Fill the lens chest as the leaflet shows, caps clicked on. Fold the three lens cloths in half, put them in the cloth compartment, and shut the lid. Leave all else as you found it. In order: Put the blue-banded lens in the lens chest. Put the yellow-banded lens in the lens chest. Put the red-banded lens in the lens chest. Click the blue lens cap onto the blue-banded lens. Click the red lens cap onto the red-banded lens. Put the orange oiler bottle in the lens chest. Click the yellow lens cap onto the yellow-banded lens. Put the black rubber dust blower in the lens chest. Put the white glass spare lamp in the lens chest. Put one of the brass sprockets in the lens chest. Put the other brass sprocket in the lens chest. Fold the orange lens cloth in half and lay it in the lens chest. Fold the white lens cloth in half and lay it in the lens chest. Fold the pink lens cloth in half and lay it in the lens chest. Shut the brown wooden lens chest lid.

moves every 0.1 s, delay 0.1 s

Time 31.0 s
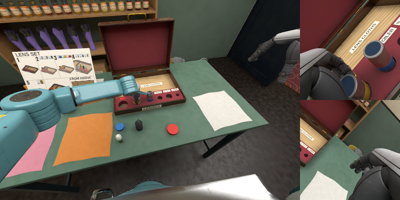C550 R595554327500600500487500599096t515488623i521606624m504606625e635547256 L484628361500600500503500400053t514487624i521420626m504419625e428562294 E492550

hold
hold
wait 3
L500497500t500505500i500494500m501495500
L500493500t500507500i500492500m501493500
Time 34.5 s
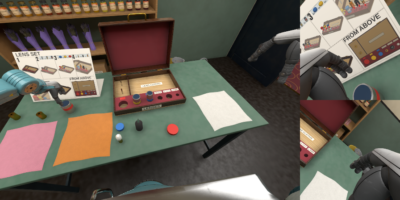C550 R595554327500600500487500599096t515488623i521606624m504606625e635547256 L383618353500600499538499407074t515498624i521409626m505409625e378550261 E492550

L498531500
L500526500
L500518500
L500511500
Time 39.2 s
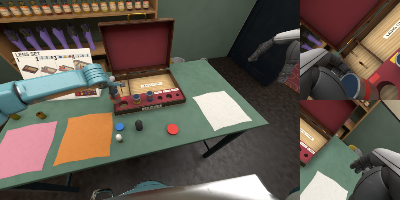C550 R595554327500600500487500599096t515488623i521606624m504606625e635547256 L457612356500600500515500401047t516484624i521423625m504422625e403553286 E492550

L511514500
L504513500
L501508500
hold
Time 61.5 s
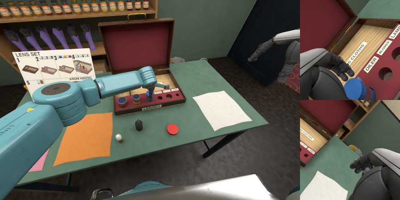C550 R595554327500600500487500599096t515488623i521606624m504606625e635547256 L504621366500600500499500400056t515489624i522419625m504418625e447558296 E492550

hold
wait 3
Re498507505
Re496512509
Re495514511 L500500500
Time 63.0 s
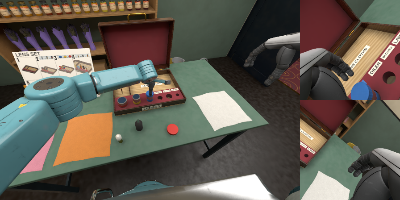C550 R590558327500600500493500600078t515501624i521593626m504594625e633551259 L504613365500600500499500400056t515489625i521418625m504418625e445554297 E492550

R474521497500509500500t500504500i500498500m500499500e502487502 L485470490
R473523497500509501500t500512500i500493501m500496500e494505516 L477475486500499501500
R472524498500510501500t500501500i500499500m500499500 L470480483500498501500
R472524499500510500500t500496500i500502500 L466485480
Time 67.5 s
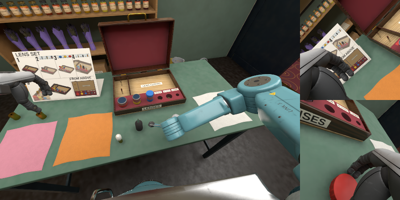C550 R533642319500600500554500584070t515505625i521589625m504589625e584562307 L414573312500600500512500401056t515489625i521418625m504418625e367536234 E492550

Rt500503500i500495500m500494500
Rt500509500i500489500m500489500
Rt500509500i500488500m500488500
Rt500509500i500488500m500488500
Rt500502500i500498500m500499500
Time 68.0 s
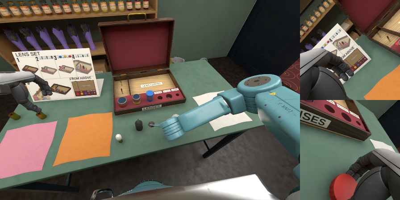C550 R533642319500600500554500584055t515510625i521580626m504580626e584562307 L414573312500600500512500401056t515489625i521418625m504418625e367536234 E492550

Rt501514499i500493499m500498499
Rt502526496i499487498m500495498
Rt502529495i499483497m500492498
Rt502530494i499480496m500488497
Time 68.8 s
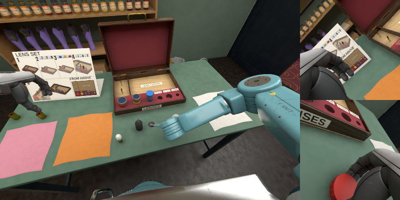C550 R533642319500600500554500584052t515512625i521579626m504579625e584562307 L414573312500600500512500401056t515489625i521418625m504418625e367536234 E492550

R500497500
R500493500
R500487500500499500500
R500480499
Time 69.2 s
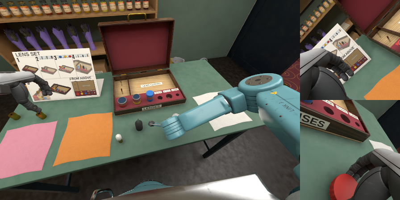C550 R533640319500600500554500584052t515512625i521578626m504579625e584562307 L414573312500600500512500401056t515489625i521418625m504418625e367536234 E492550

R500472500500498500500
R500466500500498500500
R500461500500498500500
R500459500500498500500e505470504
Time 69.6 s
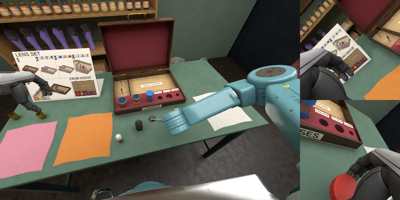C550 R533626319500600500551500586052t515512625i521578626m504579625e587553308 L414573312500600500512500401056t515489625i521418625m504418625e367536234 E492550

R497460502500498500500e499465505
R492465504499497500500
R484474508499494500500
R477482511500490499500
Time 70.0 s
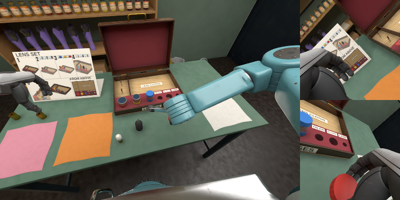C550 R531612320499600500548501588052t515512625i521578626m504579625e587543310 L414573312500600500512500401056t515489625i521418625m504418625e367536234 E492550

R469490515500488499500
R464496518500487500500
R461500519500487501500
R460501519500487501500
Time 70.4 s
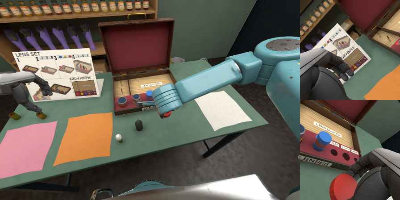C550 R515609328500600499530500596052t515512625i521578626m504579625e577539313 L414573312500600500512500401056t515489625i521418625m504418625e367536234 E492550

R460501519500487500500
R461500519501487500500
R461500519501487501500
R461501519500487501500
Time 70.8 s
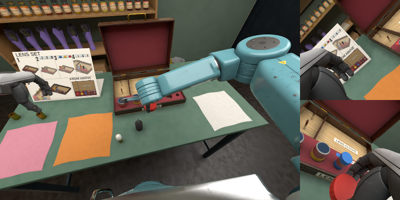C550 R501609335501600500513500599052t515512625i521578626m504579625e569539314 L414573312500600500512500401056t515489625i521418625m504418625e367536234 E492550

R461501519500487500500e475507500
R460501519501487501500
R460501519501488501500
R461501519500488501500
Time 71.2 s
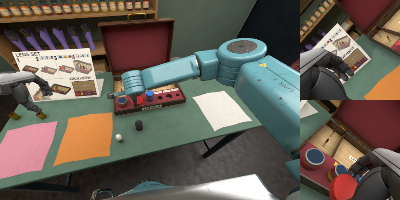C550 R484609344500600500495500600052t515512625i521578626m504579625e558541314 L414573312500600500512500401056t515489625i521418625m504418625e367536234 E492550

R461501519500487501500
R463503518501487501500
R470510516501491500500e475519493
R478517514501495500500e481529491
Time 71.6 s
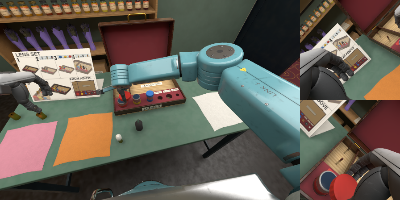C550 R468610351500600500477500597052t515512625i521578626m504579625e545543313 L414573312500600500512500401056t515489625i521418625m504418625e367536234 E492550

R486521511e486530491
R492520508500499501500e490524492 L500500500
R496516505e494516494
R498509503
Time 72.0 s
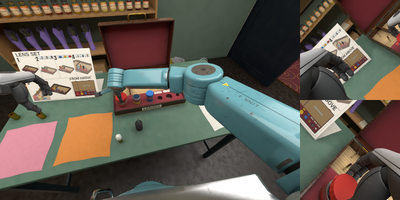C550 R463618356500600499474501596052t515512625i521578626m504579625e538554309 L414573312500600500512500401056t515489625i521418625m504418625e367536234 E492550

R499504501
hold
hold
R500501500
R500502501t501531493i500479495
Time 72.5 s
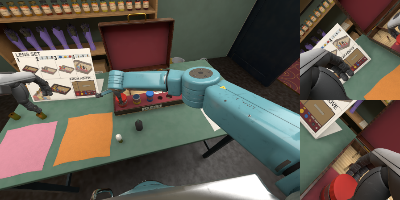C550 R462620356500600500474500596052t515512625i521578626m504579625e537556308 L414573312500600500512500401056t515489625i521418625m504418625e367536234 E492550

R500504501e499507498
R500505501e500509498
R500505500e500508498
R500504500e499506498
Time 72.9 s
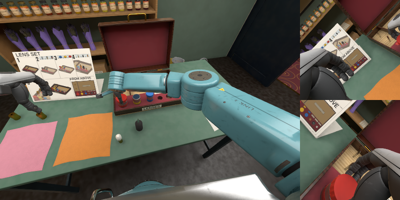C550 R462621356500600500474500596052t514511624i522577625m504579625e537559307 L414573312500600500512500401056t515489625i521418625m504418625e367536234 E492550

R500504500
R500504500t504532494i498480496
R500504500
R500504500
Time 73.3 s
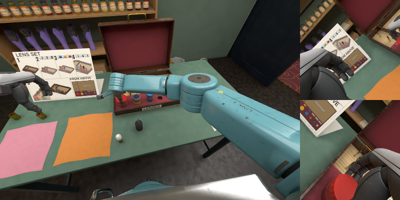C550 R462623357500600500474500596052t514511624i522577625m504579625e536560307 L414573312500600500512500401056t515489625i521418625m504418625e367536234 E492550

R500504500
R500505499
R500504499
R500503500
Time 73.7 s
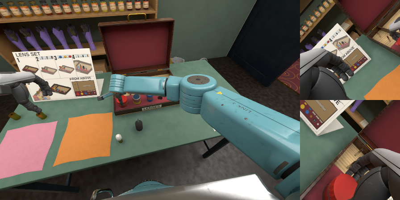C550 R462625357500600500474500596052t515511624i522578625m504578625e536561307 L414573312500600500512500401056t515489625i521418625m504418625e367536234 E492550

R500503500
R500503500
R500503500
R500503500
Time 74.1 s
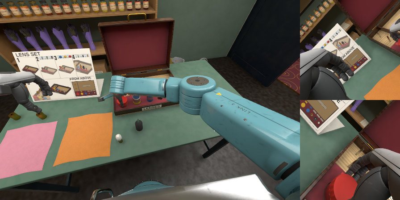C550 R462626356500600500474500596052t515511624i522578625m504578625e536562306 L414573312500600500512500401056t515489625i521418625m504418625e367536234 E492550

R500504500
R500505500
R500506500
hold
R500507500
R500508500
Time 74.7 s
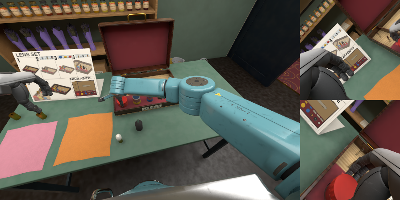C550 R462626357499600500474500596052t515511624i522577625m504578625e535562306 L414573312500600500512500401056t515489625i521418625m504418625e367536234 E492550

R500509499
R501510499
R501511499
R501511499
R501511499
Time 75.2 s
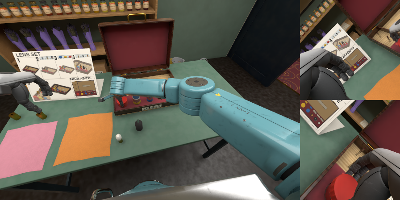C550 R462627357499600501474499596051t515511624i522577625m504578625e535562306 L414573312500600500512500401056t515489625i521418625m504418625e367536234 E492550

R501512499
R501513499
hold
hold
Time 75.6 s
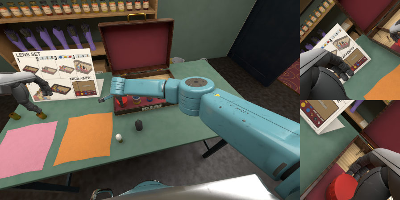C550 R462627357499600501474499596052t515510624i522577625m504577624e535562306 L414573312500600500512501401056t515489625i521418625m504418625e367536234 E492550

R501509499
R501506499
R500503499
R500501499
R500499499
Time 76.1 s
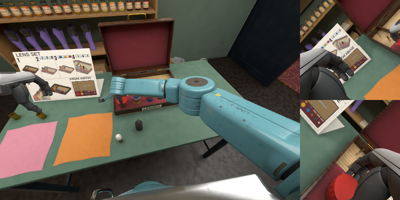C550 R462627357499600501474499596052t515510625i522577625m504578625e535562306 L414573312500600500512500401056t515489625i521418625m504418625e367536234 E492550

R501497499
R501495500
R500495499
hold
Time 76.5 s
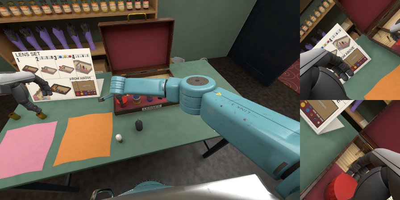C550 R462626357500600500474500596052t516511625i522577625m504578625e536561306 L414573312500600500512500401056t515489625i521418625m504418625e367536234 E492550

hold
Rt501532493i499479495
hold
hold
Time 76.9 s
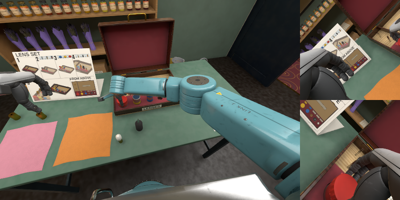C550 R462626357500600500474500596052t515511625i522577625m504578625e536561306 L414573312500600500512500401056t515489625i521418625m504418625e367536234 E492550

hold
R500500499
R500501499
R500501499t501524496i499484497m500491498
R500501499t500508500i499495500m500497500
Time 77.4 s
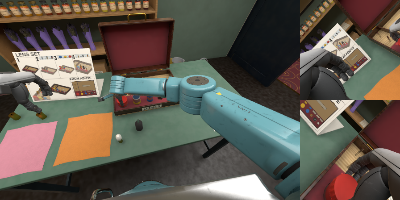C550 R462626357499600500474500596052t515511625i522577625m504578625e536561306 L414573312500600500512500401056t515489625i521418625m504418625e367536234 E492550

Rt500499500i500501500m500501500
Rt500499500i500501500
Rt500499500i500501500m500502500
Rt500498500i500502500m500502500
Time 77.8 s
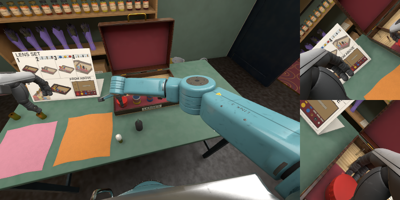C550 R462626356500600500474500596056t515509625i522580626m504580625e536561306 L414573312500600500512500401056t515489625i521418625m504418625e367536234 E492550

Rt500496500i500506500m500505500
Rt500494500i499510500m500509500
Rt500496500i499508500m500507500
Rt500499500i499504500
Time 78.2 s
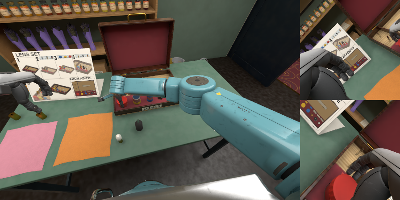C550 R462626356500600500474500596070t515503625i521589626m504588625e536561306 L414573312500600500512500401056t515489625i521418625m504418625e367536234 E492550

hold
hold
R500497500t500504500i500496500m500495500
R500492500t500510500i500491500
R500484500m500495500
